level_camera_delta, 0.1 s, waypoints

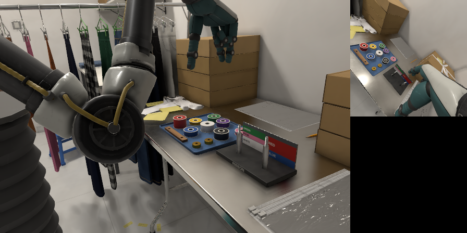R 71 67 541, 0 100 0, 72 0 70, 96, tips 15 -12 123, 23 106 124, 6 106 125, -10 40 71, -22 38 64. Base. Camera 384, -2 34 94, 100 6 0

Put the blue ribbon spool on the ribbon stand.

R500500500t500500500i499500500m499500500r500500495l500501496
